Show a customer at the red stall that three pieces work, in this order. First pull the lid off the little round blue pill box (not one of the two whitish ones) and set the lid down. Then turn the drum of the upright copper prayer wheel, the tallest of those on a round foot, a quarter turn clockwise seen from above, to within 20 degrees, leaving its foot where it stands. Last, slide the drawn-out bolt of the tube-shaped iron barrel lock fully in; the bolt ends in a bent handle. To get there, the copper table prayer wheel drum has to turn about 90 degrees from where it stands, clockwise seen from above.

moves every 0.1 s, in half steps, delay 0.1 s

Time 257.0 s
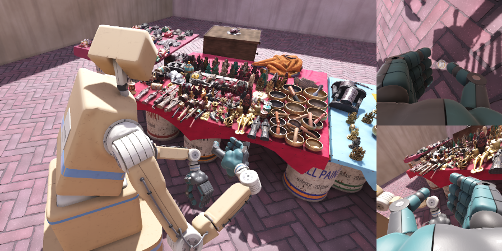C535 R552678465475513596592534520049t500461680i543536683m514536683r486536683l457536683e505687352 L529774457516577438416544533038t500533680i543469684m514469684r486469684l457469684e441698484

hold
L500502494t500499500i500501500m500501500r500501500l500501500
L505512484501500498500t500495499i500502500m500502500r500502500l500502500
L510520472501500496500t500498500i500501500m500501500r500501500l500501500
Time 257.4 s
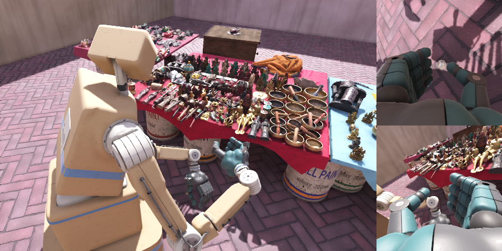C535 R552679465475513596592535520049t500461680i543536683m514536683r486536683l457536683e505687353 L529775456516577438417544533038t500533680i543470684m514470684r486470684l457470684e441697483

L512526465501500496500t500494498i500503499m500503499r500503499l500503499
L511526467501500496500t500501500i500501500m500501500r500501500l500501500
L507524475
L507520481t500502501
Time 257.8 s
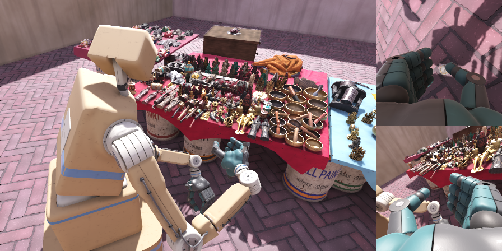C535 R552679465475513596592535520049t500461680i543536683m514536683r486536683l457536683e505687353 L532782449518577438418546533032t500530679i543472683m514472683r486472683l457472683e445696481

L504516486
L500512494
L499504498
hold
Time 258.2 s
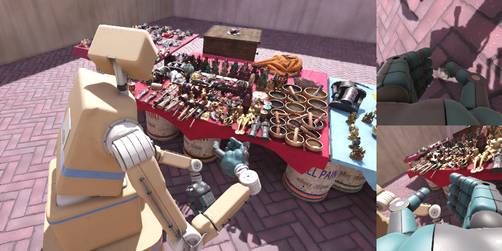C535 R552679465475513596592535520049t500461680i543536683m514536683r486536683l457536683e505687353 L533785447518577438418546533034t500532680i543471683m514471683r486471683l457471683e448695481

hold
L498504501t500499500
L498512501t500495499i500502500m500502500r500502500l500502500
L498516501t500498500i500501500m500501500r500501500l500501500
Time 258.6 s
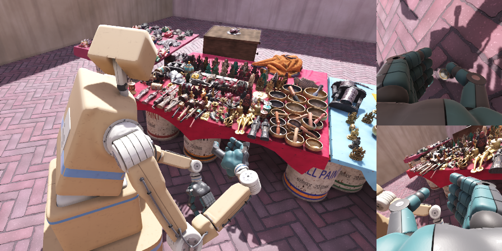C535 R552679465475513596592535520049t500461680i543536683m514536683r486536683l457536683e505687353 L533787447518577438418546533034t500531680i543472683m514472683r486472683l457472683e449695482

L498516501t500495498i500502499m500502499r500502499l500502499
L498514501t500500501i500501500m500501500r500501500l500501500
L496512501t500501500i500500501m500500501r500500501l500500501
L498506501i500499501m500499501r500499501l500499501
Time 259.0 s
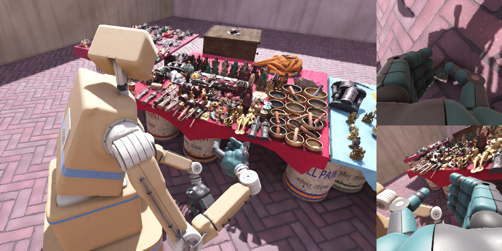C535 R552679465475513596592535520049t500461680i543536683m514536683r486536683l457536683e505687353 L533791447518577438418546533029t500528679i543473683m514473683r486473683l457473683e452693483

Lt500503501
L500502500501500498500
Lt500504502
Lt500505503
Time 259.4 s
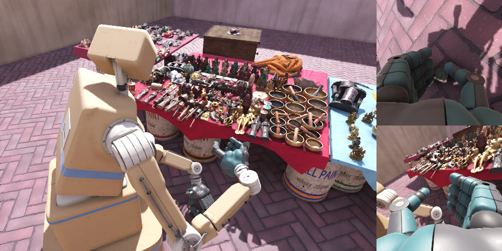C535 R552679465475513596592535520049t500461680i543536683m514536683r486536683l457536683e505687353 L533791447518577438418546533029t500528679i543473684m514473684r486473684l457473684e452693483

hold
Lt500502502i500504500m500504500r500504500l500504500
Lt500497501i500506500m500506500r500506500l500506500
Lt500496501
Li500506500m500506500r500506500l500506500
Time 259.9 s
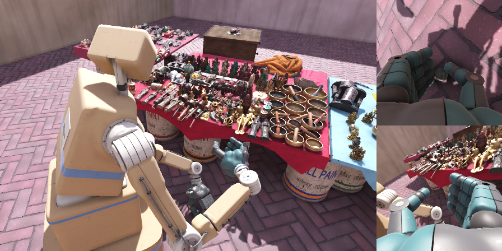C535 R552679465475513596592535520049t500461680i543536683m514536683r486536683l457536683e505687353 L533791447517577439417545534024t500526680i543476684m514476684r486476684l457476684e452693483

Lt500496501i500506500m500506500r500506500l500506500
Lt500496501i500506500m500506500r500506500l500506500
Lt500496501i500506500m500506500r500506500l500502500
Lt500501500i500506499m500506499r500506499
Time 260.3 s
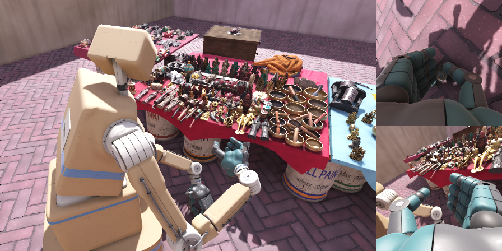C535 R552679465475513596592535520049t500461680i543536683m514536683r486536683l457536683e505687353 L533791447518577439418546534014t500522680i543482684m514482684r486482684l457482684e452693483

Li500507499m500507499r500507499l500499499
hold
Li500506499m500506499r500506499
Li500506500m500506500r500506500
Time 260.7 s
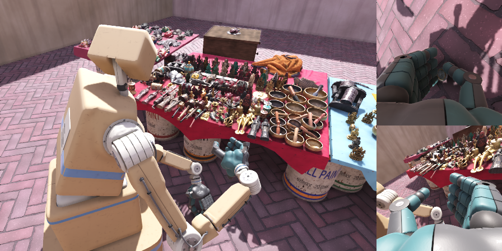C535 R552679465475513596592535520049t500461680i543536683m514536683r486536683l457536683e505687353 L533791447518577439418546534012t500524680i543485684m514485684r486485684l457485684e452693483

hold
Li500506500m500506500r500506500
Li500504499m500504499r500504499l500499499
Lt500496499l500503498
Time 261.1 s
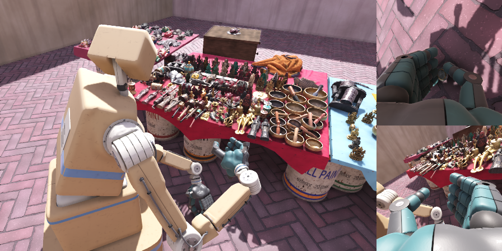C535 R552679465475513596592535520049t500461680i543536683m514536683r486536683l457536683e505687353 L533791447519577439418547534012t500524680i543486684m514486684r486486684l457486684e452693483

hold
hold
L496492501t500496499l500503499
L496484501i500503499m500503499r500503499
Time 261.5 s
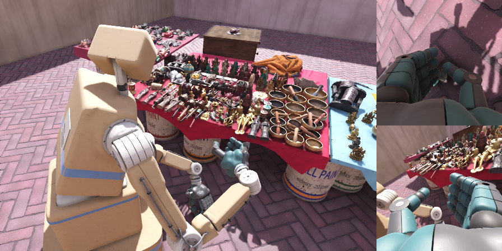C535 R552679465475513596592535520049t500461680i543536683m514536683r486536683l457536683e505687353 L533791447519577439418547534008t500522680i543488684m514488684r486488684l457488684e452694483

L498476501
L496470501t500497499i500502499m500502499r500502499l500502499
L494464508t500497499i500502499m500502499r500502499l500502499
L493460512t500501501i500502500m500502500r500502500l500502500
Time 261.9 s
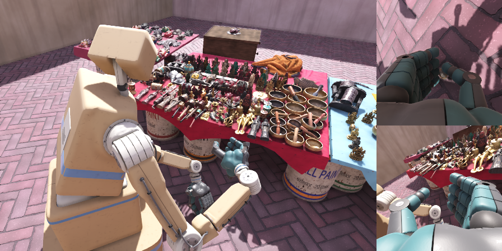C535 R552679465475513596592535520049t500461680i543536683m514536683r486536683l457536683e505687353 L533786448519577439418547534003t500520679i543490683m514490683r486490683l457490683e447695481

L493462512t500498502i500503501m500503501r500503501l500503501
L493470511i500502501m500502501r500502501l500502501
L496480507t500497501
Lt500495500
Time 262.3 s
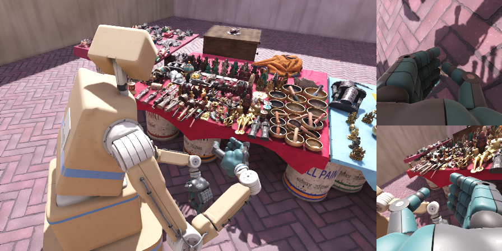C535 R552679465475513596592535520049t500461680i543536683m514536683r486536683l457536683e505687353 L532780451519577439418547534000t500518681i543492684m514492684r486492684l457492684e443697480

Lt500495500
Lt500495500
Lt500495500
Lt500500499
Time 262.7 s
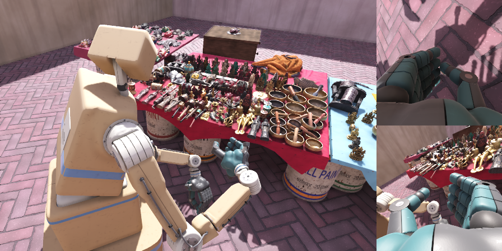C535 R552679465475513596592535520049t500461680i543536683m514536683r486536683l457536683e505687353 L532780451519577439418547534000t500514680i543493684m514493684r486493684l457493684e443697481

L499498498495496497500t500504500i500496500m500496500r500496500l500496500
L501502496490490495500t500513500i500486500m500486500r500486500l500486500
L499504496488486493500t500518500i500480500m500480500r500480500l500480500
L501504496486486494500t500516500
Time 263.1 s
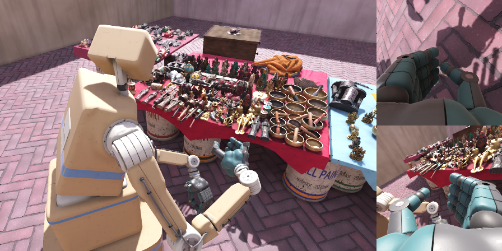C535 R552679465475513596592535520049t500461680i543536683m514536683r486536683l457536683e505687353 L532780450524572436418551526013t500521680i543482684m514482684r486482684l457482684e441697481

L501504496486486494500i500489500m500489500r500489500l500489500
L501504496488486493500
L500504494488486493500
L502502493486486494500
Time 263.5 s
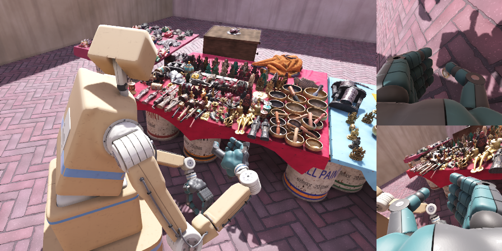C535 R552679465475513596592535520049t500461680i543536683m514536683r486536683l457536683e505687353 L533782449534565432418556512034t500531680i543471684m514471684r486471684l457471684e438698482

L500504494486486494500
L501502496488488493500
L499500498
hold
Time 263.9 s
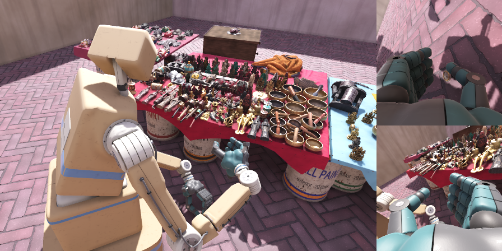C535 R552679465475513596592535520049t500461680i543536683m514536683r486536683l457536683e505687353 L533783448542557430420560501035t500532680i543471684m514471684r486471684l457471684e437699483

hold
L489500491498506507500
L480504483497512511500
L475504480496514514500
L475504480496514514500
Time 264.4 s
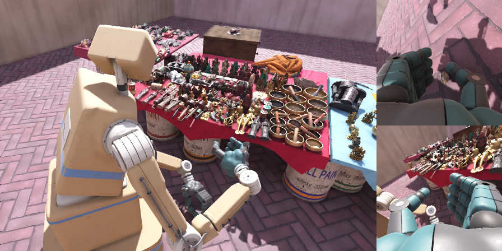C535 R552679465475513596592535520049t500461680i543536683m514536683r486536683l457536683e505687353 L530784445535558427417555504035t500532680i543471684m514471684r486471684l457471684e440698484

L480506483495512512500
L486508488496510507500
L492510494499506504500
L496508499
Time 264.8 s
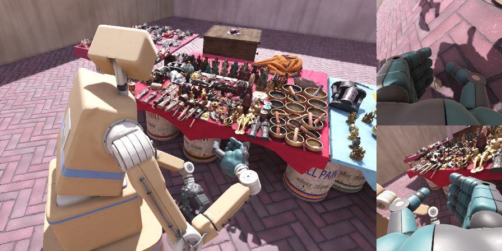C535 R552679465475513596592535520049t500461680i543536683m514536683r486536683l457536683e505687353 L526787442525558423413549510035t500532680i543471684m514471684r486471684l457471684e446696486

L498506501
L500504500
L500504500
L498504501
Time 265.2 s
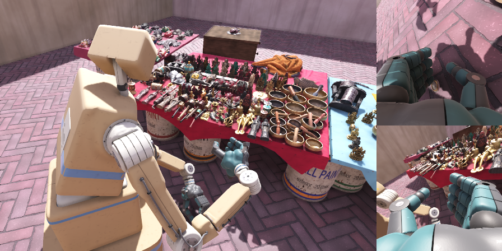C535 R552679465475513596592535520049t500461680i543536683m514536683r486536683l457536683e505687353 L526789442524559423413549510035t500532680i543471684m514471684r486471684l457471684e449695487

hold
hold
L498492499
L498488499
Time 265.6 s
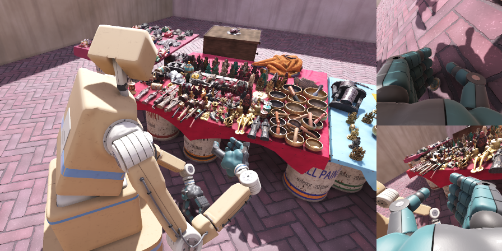C535 R552679465475513596592535520049t500461680i543536683m514536683r486536683l457536683e505687353 L526790442524559423413549510035t500532680i543471684m514471684r486471684l457471684e449695487

L498486499
L498486501
L500482500
L502476501
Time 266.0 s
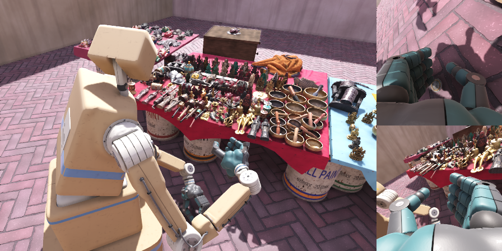C535 R552679465475513596592535520049t500461680i543536683m514536683r486536683l457536683e505687353 L526788442524559423413548510035t500532680i543471684m514471684r486471684l457471684e446696486

L508476506506498498500
L516482512512496498500
L523488514514494498500
L526492515514494498500
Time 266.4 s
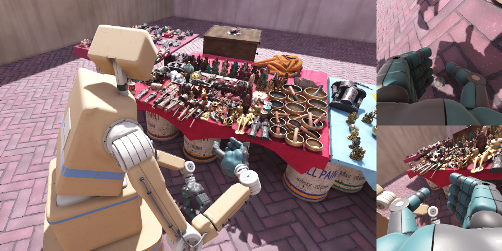C535 R552679465475513596592535520049t500461680i543536683m514536683r486536683l457536683e505687353 L529785444526563427413549511035t500532680i543471684m514471684r486471684l457471684e443697483

L521494514512496498500
L519492513512496498500
L511494509
hold
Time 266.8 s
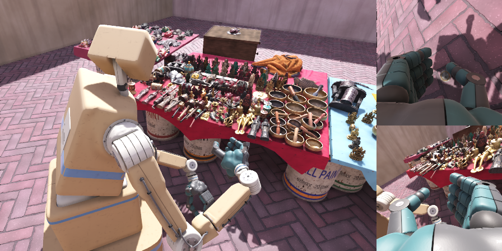C535 R552679465475513596592535520049t500461680i543536683m514536683r486536683l457536683e505687353 L534784447529569434413548513035t500532680i543471684m514471684r486471684l457471684e443697482

hold
hold
L498502501
L496510501
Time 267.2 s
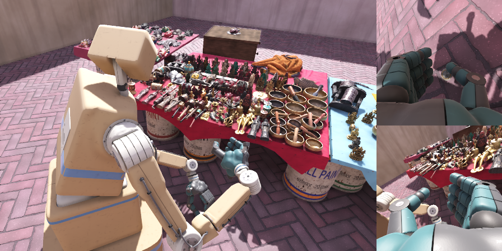C535 R552679465475513596592535520049t500461680i543536683m514536683r486536683l457536683e505687353 L534784447529569434413548513035t500532680i543471684m514471684r486471684l457471684e443697482

L497514503
L497514503
L497512503
L497510503
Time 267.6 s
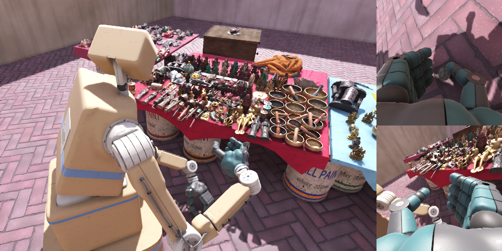C535 R552679465475513596592535520049t500461680i543536683m514536683r486536683l457536683e505687353 L533788448529569434413548513035t500532680i543471684m514471684r486471684l457471684e445696484

L498504501
hold
hold
L498496501
hold
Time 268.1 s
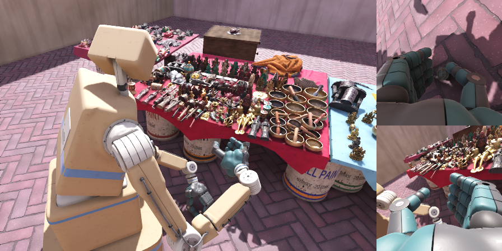C535 R552679465475513596592535520049t500461680i543536683m514536683r486536683l457536683e505687353 L533790448529569434413548513035t500532680i543471684m514471684r486471684l457471684e446696484

hold
hold
hold
L499494498
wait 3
L499498498t500495500i500506500m500506500r500506500l500506500
hold
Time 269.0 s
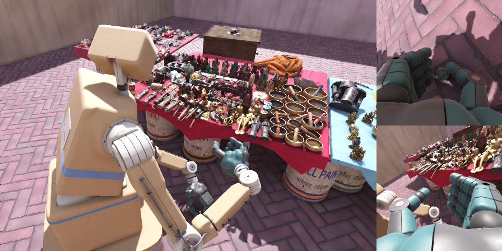C535 R552679465475513596592535520049t500461680i543536683m514536683r486536683l457536683e505687353 L533790448529569434413548513034t500532680i543472684m514472684r486472684l457472684e446696484

L498500499t500495500i500506500m500506500r500506500l500506500
Lt500495500i500506500m500506500r500506500l500506500
L498500501t500495500i500506500m500506500r500506500l500506500
L500500500t500495500i500506500m500506500r500506500l500506500
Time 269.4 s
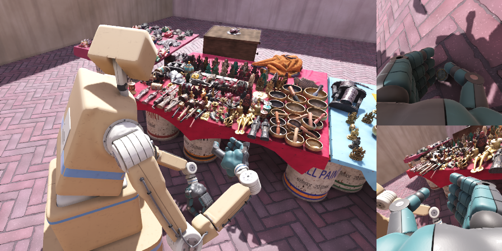C535 R552679465475513596592535520049t500461680i543536683m514536683r486536683l457536683e505687353 L533790448529569434413548513021t500526680i543480684m514480684r486480684l457480684e447696484

Lt500495500i500506500m500506500r500506500l500506500
L498498499t500495500i500506500m500506500r500506500l500506500
Lt500495500i500506500m500506500r500506500l500500499
Lt500495500i500507499m500507499r500507499l500499499
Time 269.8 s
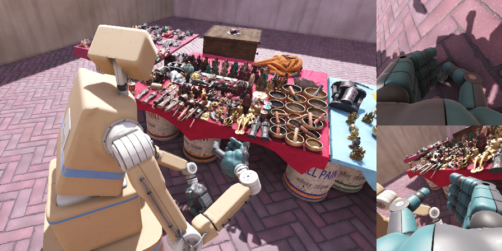C535 R552679465475513596592535520049t500461680i543536683m514536683r486536683l457536683e505687353 L533791448529569434414549513012t500523681i543485684m514485684r486485684l457485684e447695484

L496500499t500494500i500507499m500507499r500507499
Lt500494499
Lt500493499i500507499m500507499r500507499
Lt500492499i500507499m500507499r500507499
